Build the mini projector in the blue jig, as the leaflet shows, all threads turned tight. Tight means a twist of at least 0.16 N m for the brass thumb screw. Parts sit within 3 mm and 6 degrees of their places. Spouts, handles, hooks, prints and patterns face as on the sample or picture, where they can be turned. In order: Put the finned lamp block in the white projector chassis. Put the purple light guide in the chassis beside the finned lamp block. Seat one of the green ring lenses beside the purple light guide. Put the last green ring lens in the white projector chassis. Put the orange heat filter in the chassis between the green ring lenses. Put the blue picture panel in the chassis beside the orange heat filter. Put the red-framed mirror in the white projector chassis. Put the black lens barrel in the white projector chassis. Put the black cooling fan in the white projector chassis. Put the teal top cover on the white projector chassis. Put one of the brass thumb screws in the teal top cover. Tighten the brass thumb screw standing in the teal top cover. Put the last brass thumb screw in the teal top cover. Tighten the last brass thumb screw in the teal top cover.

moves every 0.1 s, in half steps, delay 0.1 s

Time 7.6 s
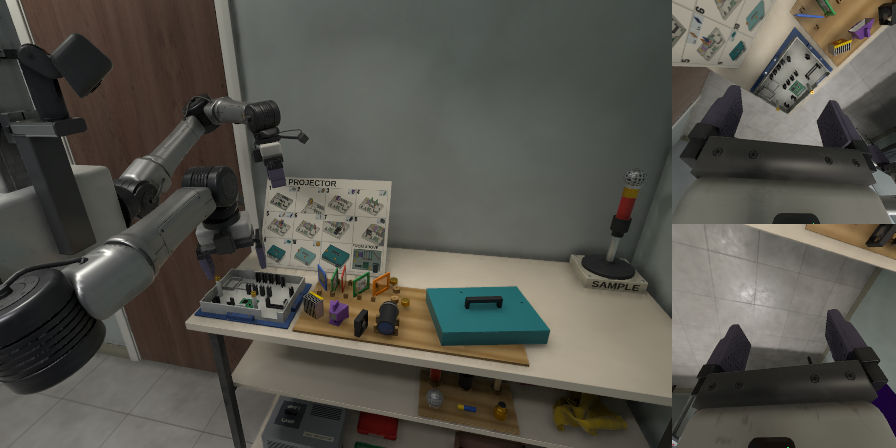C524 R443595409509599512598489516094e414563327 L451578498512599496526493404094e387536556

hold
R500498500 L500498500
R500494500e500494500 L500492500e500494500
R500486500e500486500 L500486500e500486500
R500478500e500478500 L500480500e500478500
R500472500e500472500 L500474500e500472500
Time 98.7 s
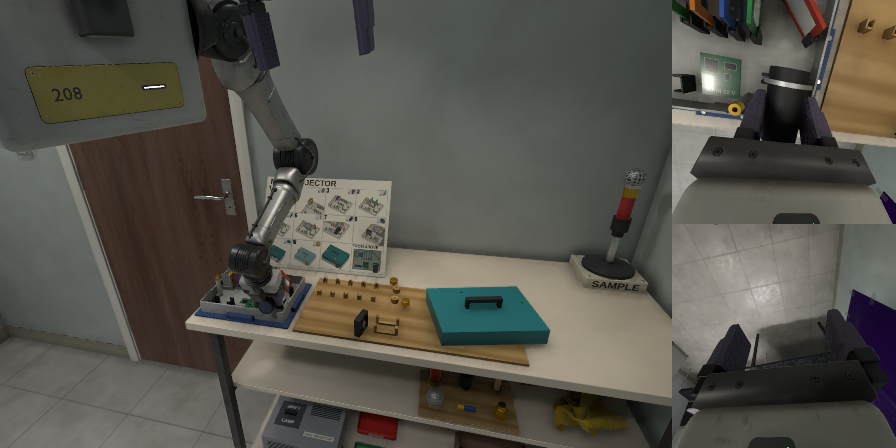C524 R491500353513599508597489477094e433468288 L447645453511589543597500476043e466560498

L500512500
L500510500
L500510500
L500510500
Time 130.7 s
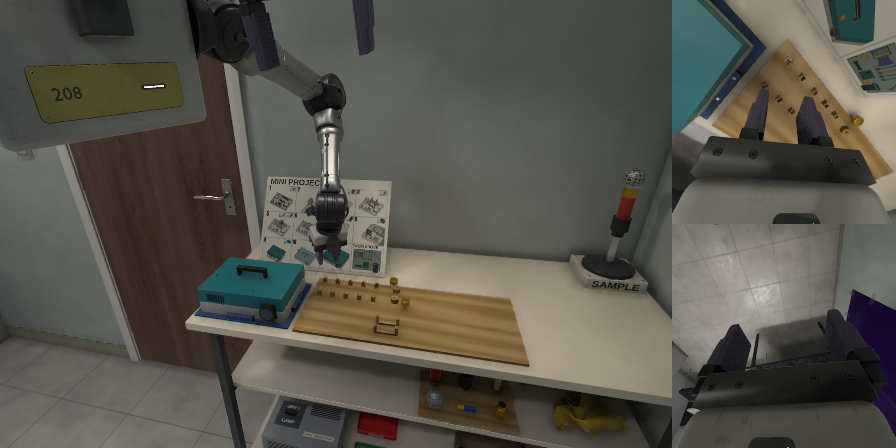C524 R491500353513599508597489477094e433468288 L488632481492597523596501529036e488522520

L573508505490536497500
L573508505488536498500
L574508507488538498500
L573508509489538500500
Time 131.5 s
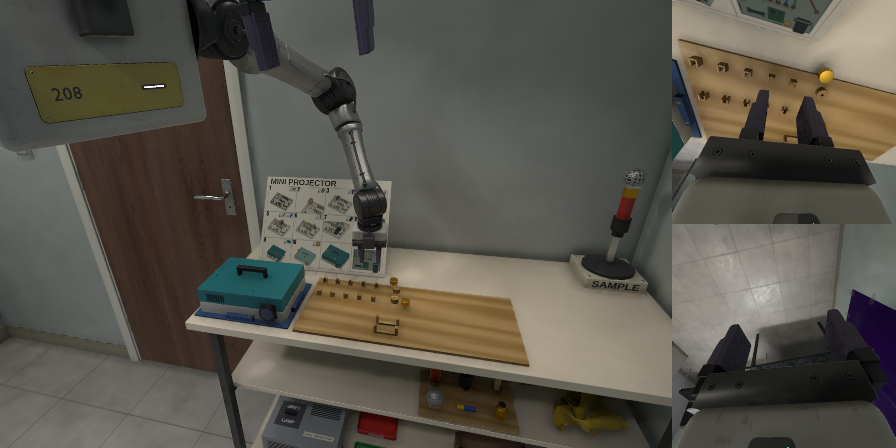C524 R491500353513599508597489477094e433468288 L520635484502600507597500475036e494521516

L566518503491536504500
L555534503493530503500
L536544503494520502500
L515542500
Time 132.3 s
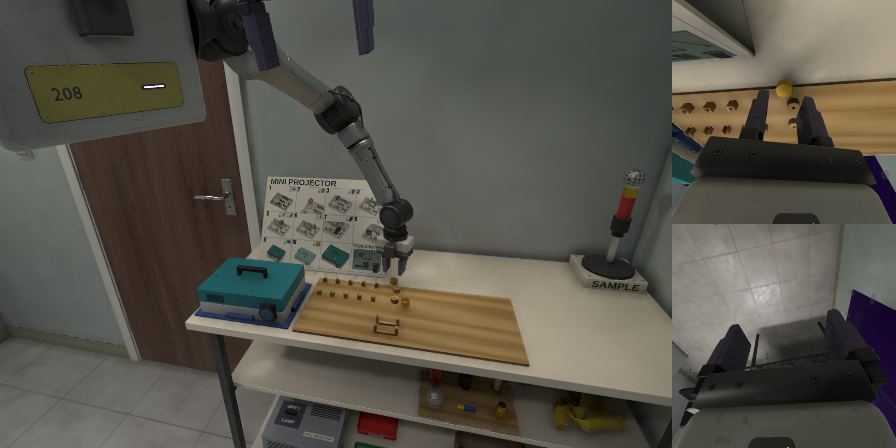C524 R491500353513599508597489477094e433468288 L534646485499600500587501451036e495532508

hold
hold
L502512506499500498500
L505526511
L503538507
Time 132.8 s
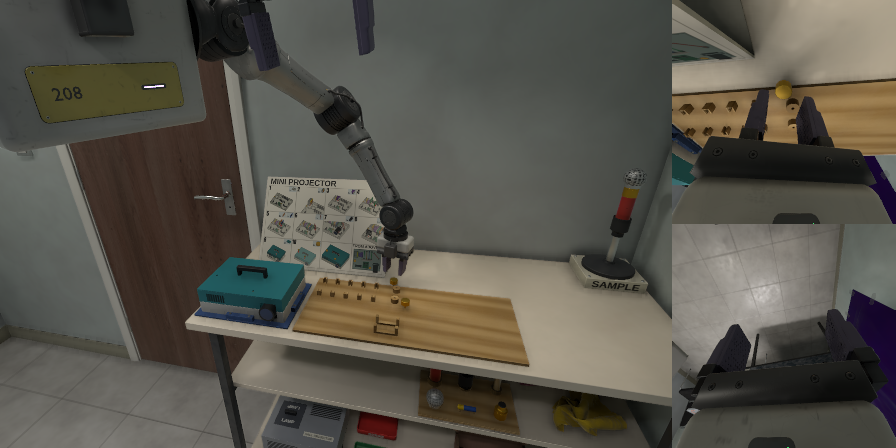C524 R491500353513599508597489477094e433468288 L534647485500600500587500451036e495532508

L503540503
L500534500
L500524500
L501512502
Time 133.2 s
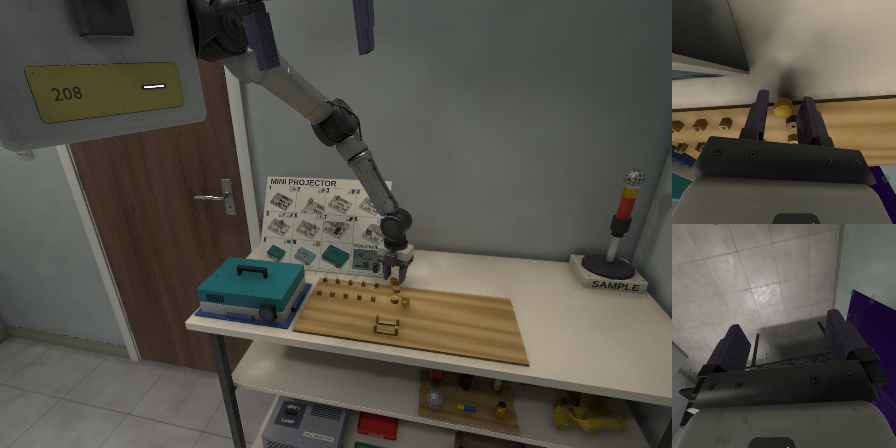C524 R491500353513599508597489477094e433468288 L535655486500600500587500451036e493541502

hold
hold
hold
L500500500500500500481
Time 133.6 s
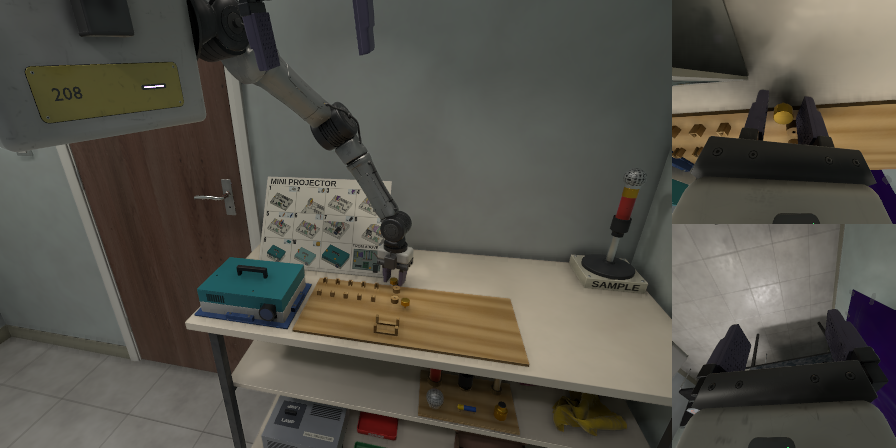C524 R491500353513599508597489477094e433468288 L535656486500600500587500451036e493541502

hold
hold
hold
hold
hold
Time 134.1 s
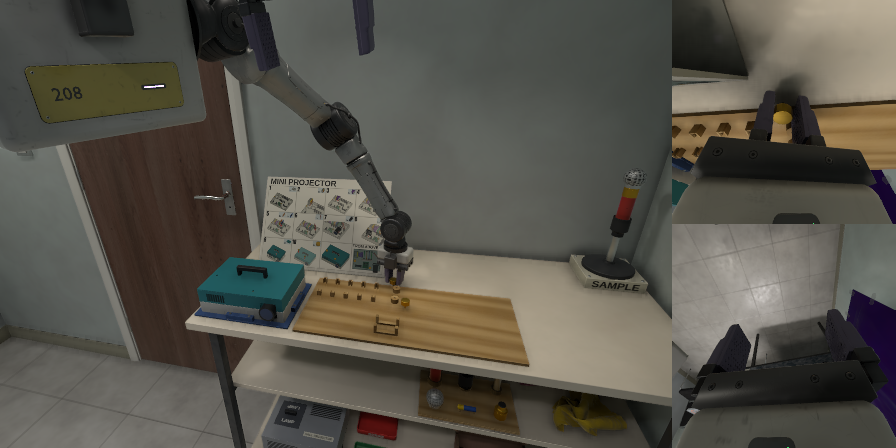C524 R491500353513599508597489477094e433468288 L535656487500600500587500451023e493541502

L500498500
L500486500500500500493
L500468500500502500504
L493448499
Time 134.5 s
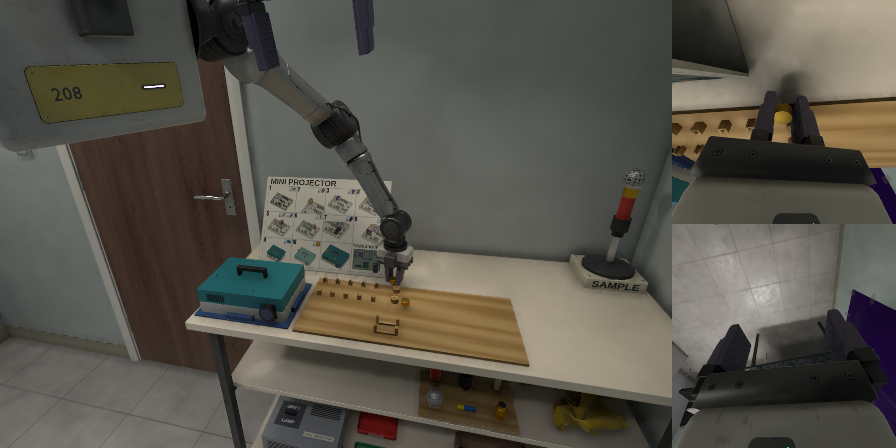C524 R491500353513599508597489477094e433468288 L535654486501600500587499451022e493540502

L475436493500504500500
L446446483500508500500
L419464475498512501500
L403476468499514503500
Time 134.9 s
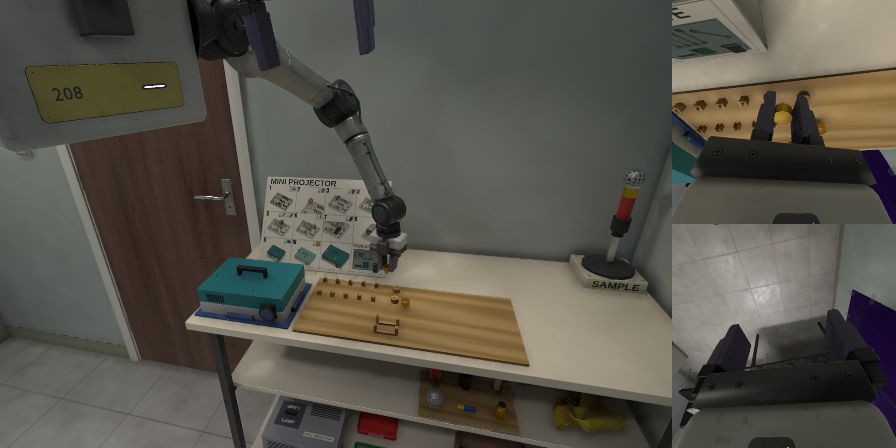C524 R492500353513599508597489477094e433468288 L527642484501600500585499447022e494528511

L401480469501514502500
L401482469500514500500
L399484470498514501500
L399482470498516501500
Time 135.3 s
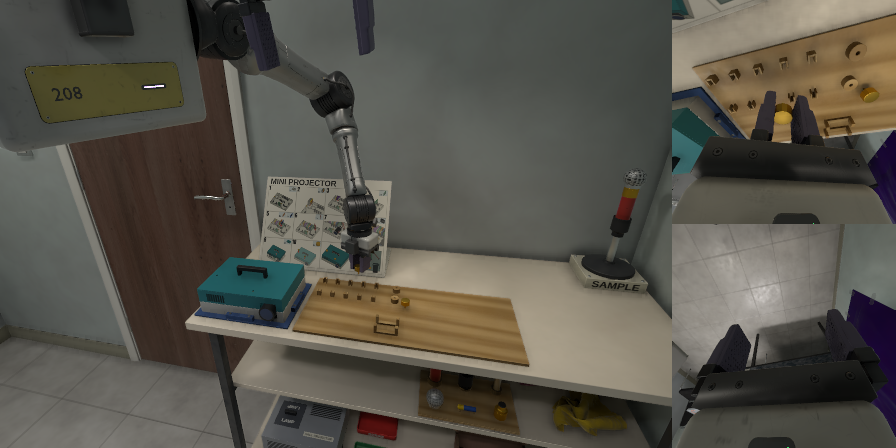C524 R491500353513599508597489477094e433468288 L503638476501600500578499437022e491522518

L401482469500516500500
L401482469500514500500
L401482469501514502500
L401482469501516502500
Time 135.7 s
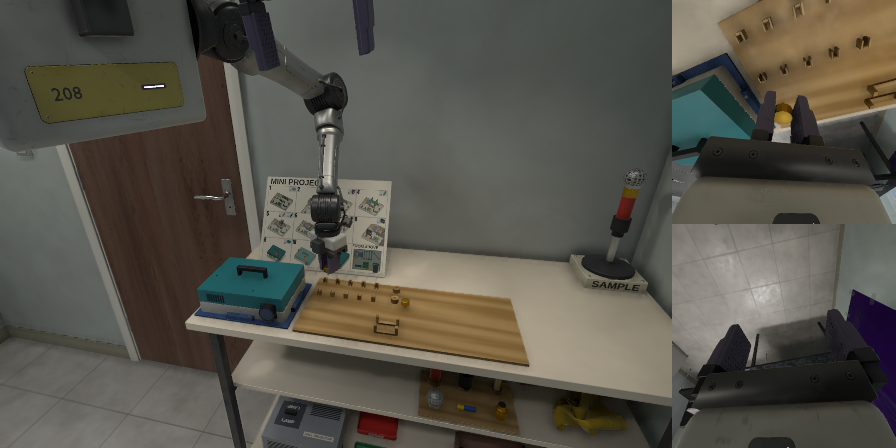C524 R491500353513599508597489477094e433468288 L484634471501600500571499430022e488522520

L401484469500516500500
L401484469500514500500
L399482470500514500500
L399480470500516500500
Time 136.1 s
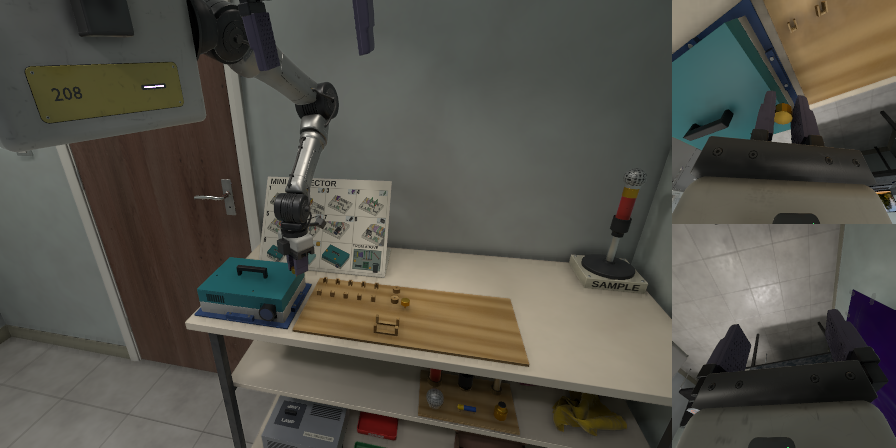C524 R491500353513599508597489477094e433468288 L460630463501600500561500421022e479529521

L401482469500516500500
L408486471500514500500
L418494473499512503500
L446512485
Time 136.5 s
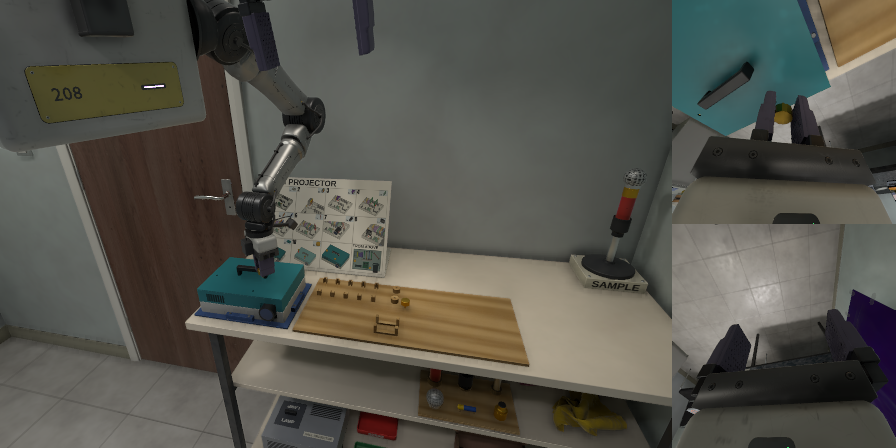C524 R491500353513599508597490477094e433468288 L442627457501600500554500416022e472536521

L475530493500504500500
L496532500
L500522500
L500510500
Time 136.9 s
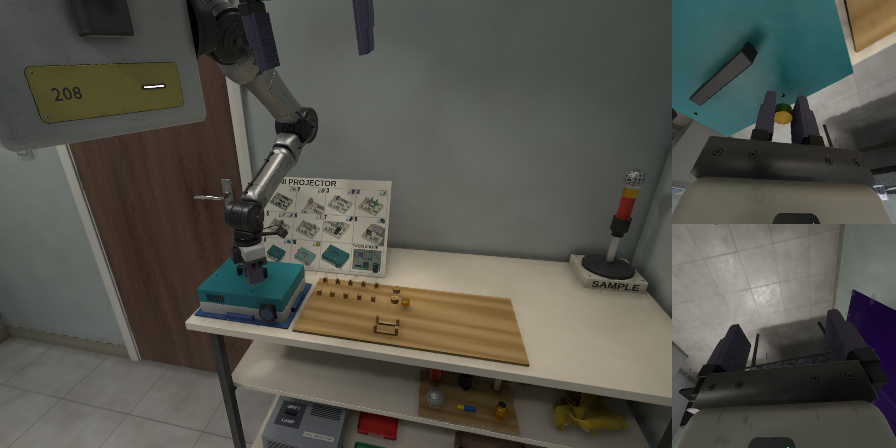C524 R491500353513599508597489477094e433468288 L437632456500600500551500414022e466541519

L500504500
hold
hold
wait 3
L500502500501500502500
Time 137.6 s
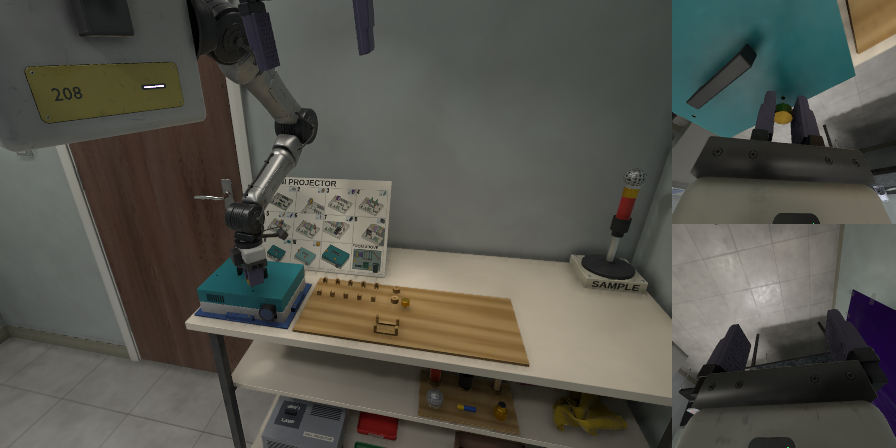C524 R491500353513599508597489477094e433468288 L437633456500600500551500414022e466542518

L502506499
L501510497502500504500
L501512497
L500512500
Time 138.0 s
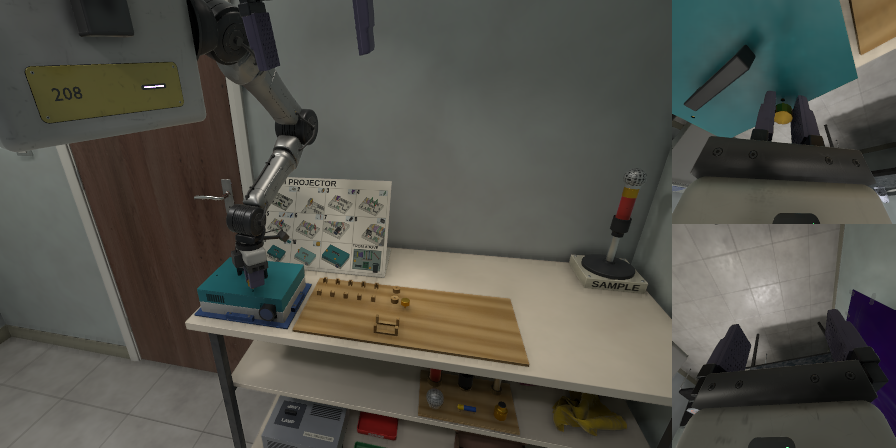C524 R491500353513599508597489477094e433468288 L437635456498600500551501414022e466543517

L500512500
L500510500
L500510500
L500510500
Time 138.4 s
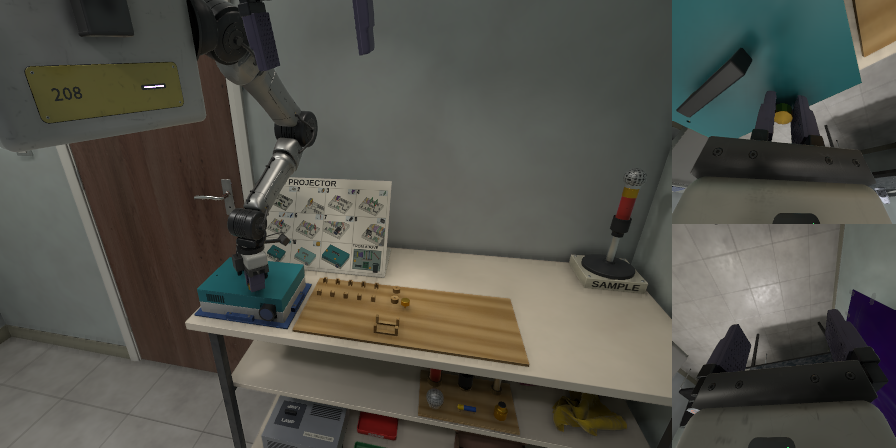C524 R491500353513599508597489477094e433468288 L437637456498600501551501414022e466544517

hold
L500500500
hold
hold
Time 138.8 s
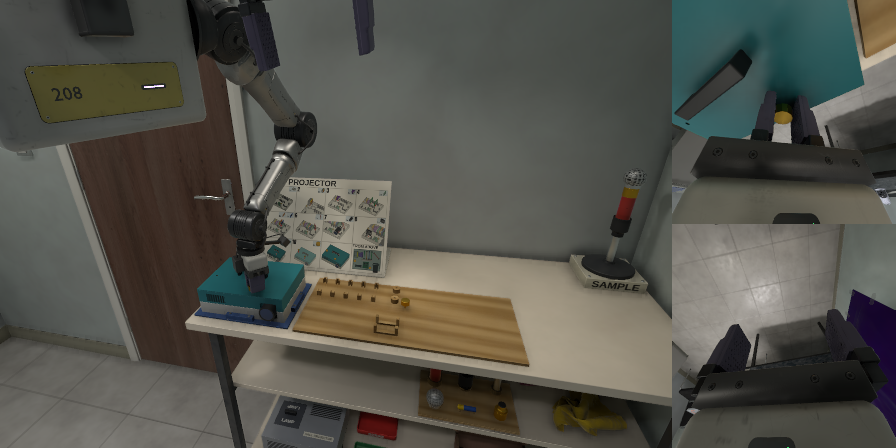C524 R491500353513599508597489477094e433468288 L437638456498600501551501414022e465544516

hold
hold
hold
hold
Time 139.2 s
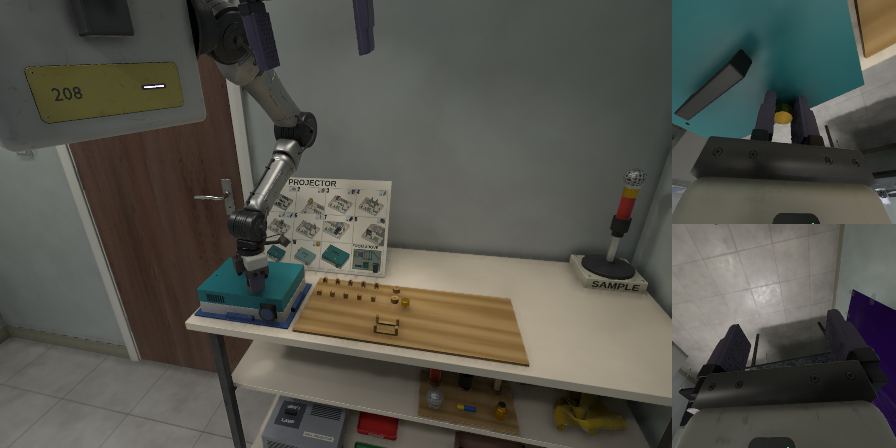C524 R491500353513599508597489477094e433468288 L437638456498600501551501414022e465544516

hold
hold
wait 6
L500500500500500500514
hold
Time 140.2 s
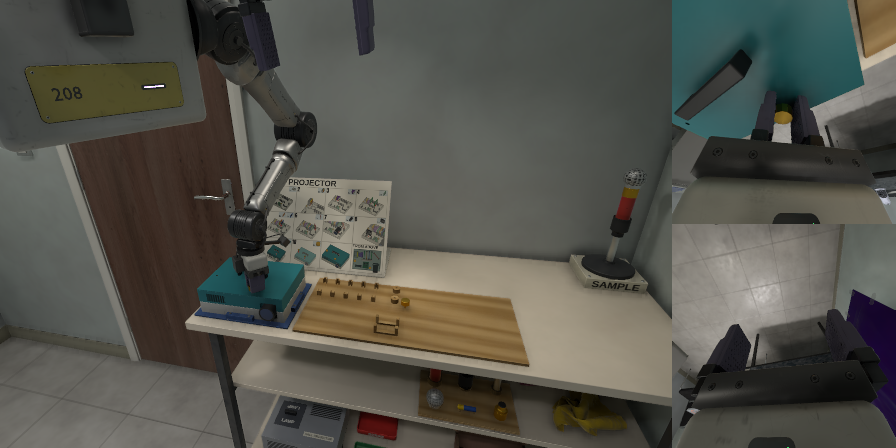C524 R491500353513599508597489477094e433468288 L437638456498600500551501414022e465544516

hold
hold
hold
hold
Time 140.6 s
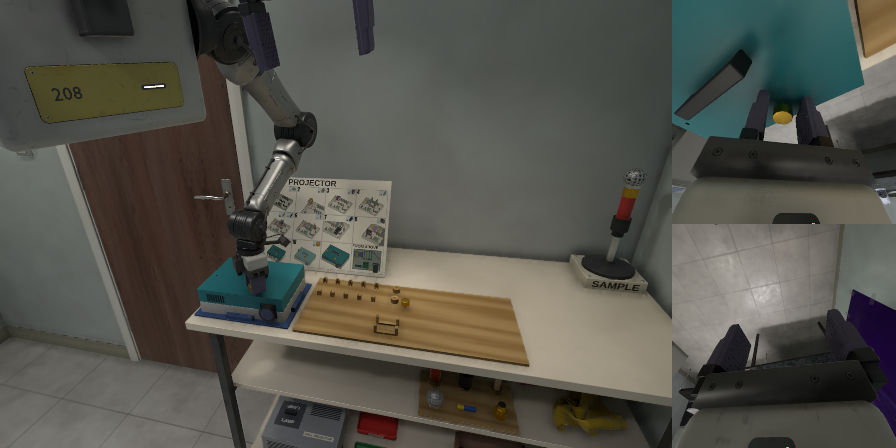C524 R491500353513599508597489477094e433468288 L437638456498600500551501414036e465544516

L500498500
L500486500
L500470500
L498452501
L497444499
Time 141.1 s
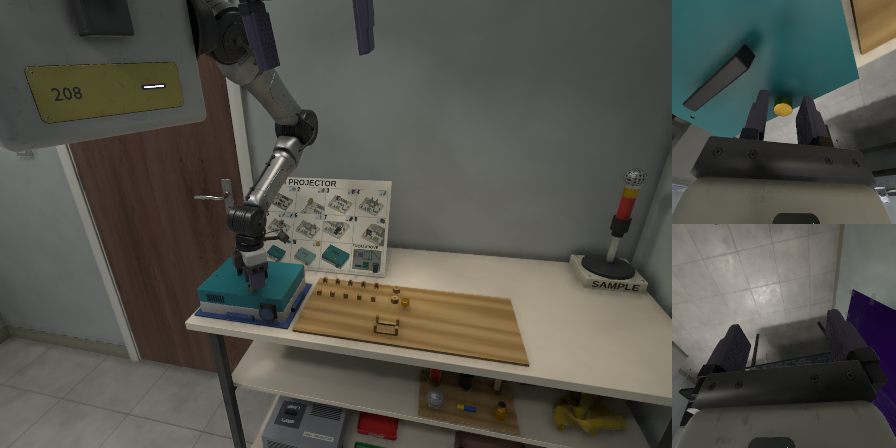C524 R491500353513599508597489477094e433468288 L437633456498600500551501414036e466543517

L491464495499502498500
L489492494498502496500
hold
hold
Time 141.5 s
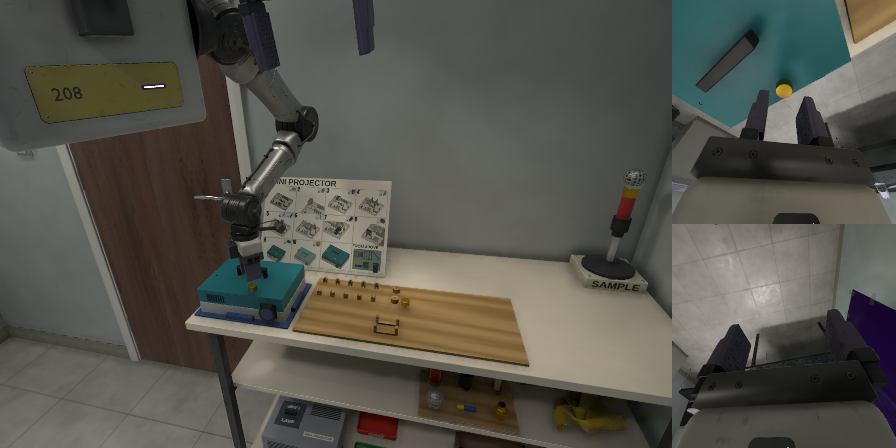C524 R491500353513599508597490477094e433468288 L435627455500600500550500414036e466541519

hold
hold
hold
L500514500
L499526498
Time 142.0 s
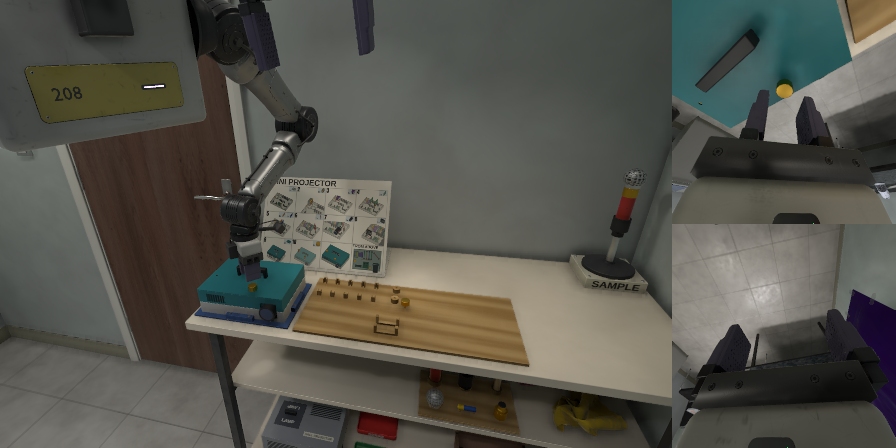C524 R491500353513599508597489477094e433468288 L435627455500600500550500414036e466541519

L497536499500502500500
L497538499
L500532500
L500522500
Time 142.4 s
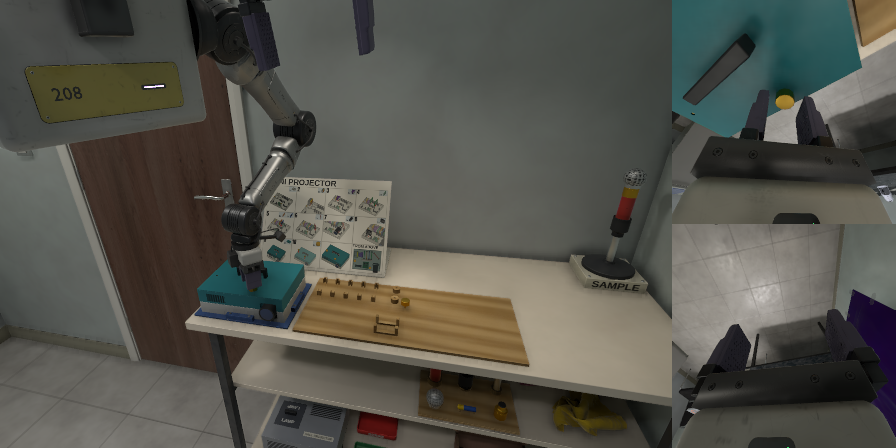C524 R491500353513599508597489477094e433468288 L435635455500600500550500413036e464545517

L500512500
hold
hold
hold
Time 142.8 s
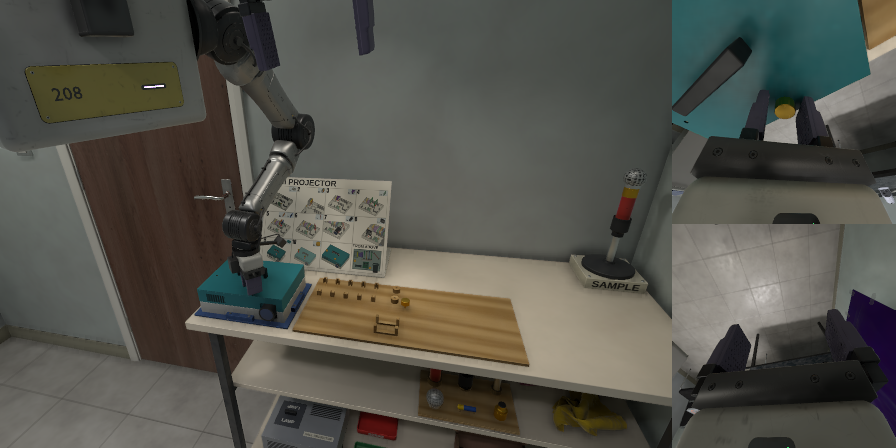C524 R491500353513599508597489477094e433468288 L435637455500600500550500413036e464545516

L500500500500500500482
hold
hold
hold
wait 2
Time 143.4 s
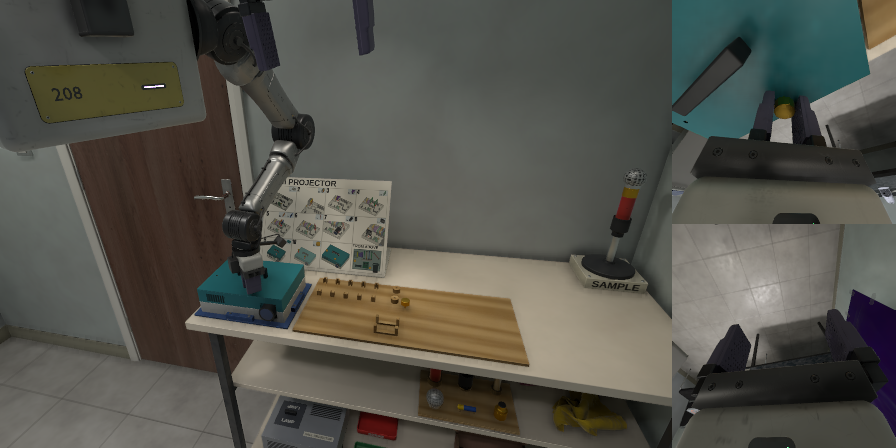C524 R491500353513599508597489477094e433468288 L435637454500600500550500413023e464546516

L501500502500506500500
L501500502500542500494
L501500502500578500500
L502500499500596500500
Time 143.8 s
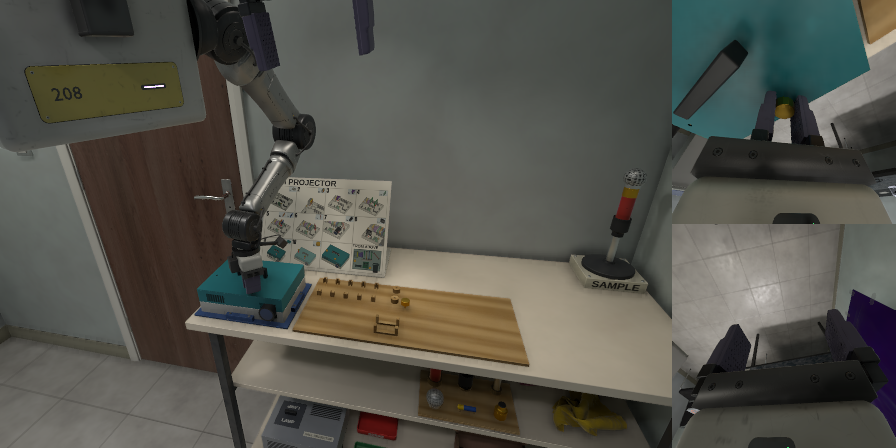C524 R491500353513599508597489477094e433468288 L435638455500600500530500405021e468546514

L502500499500600500500
L502500499500600500500
L502500499500598500500
L500500500500600500500
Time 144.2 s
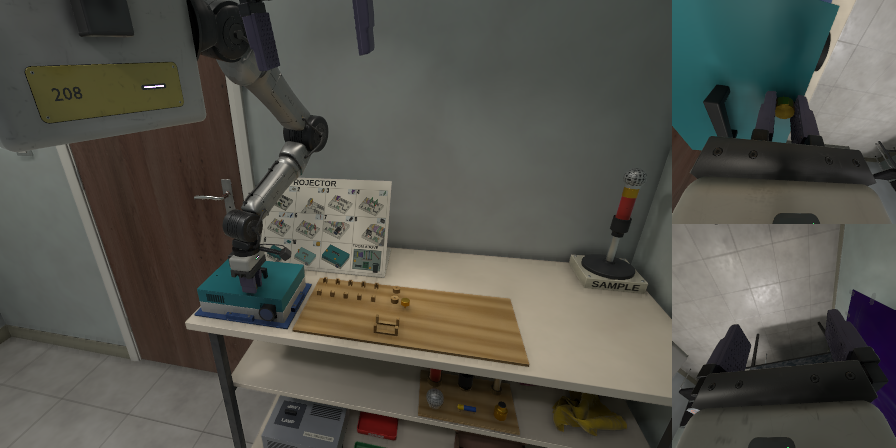C524 R491500353513599508597489477094e433468288 L435638455500600500467500406021e474546511

L500500500500600500500
L500500500500598500500
L500500500500600500500
L500500500500600500500
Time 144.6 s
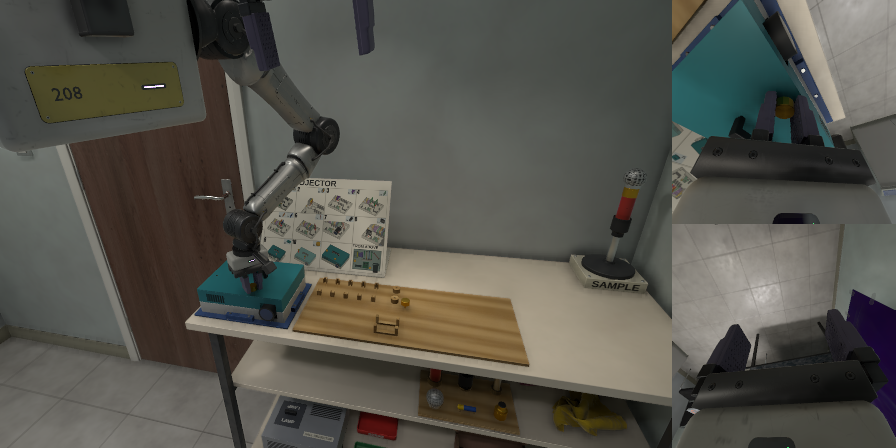C524 R491500353513599508597489477094e433468288 L435638455500600500408500461021e483547504

L499500498500600500500
L499500498500600500500
L499500498500592500500
L500500500500558500500
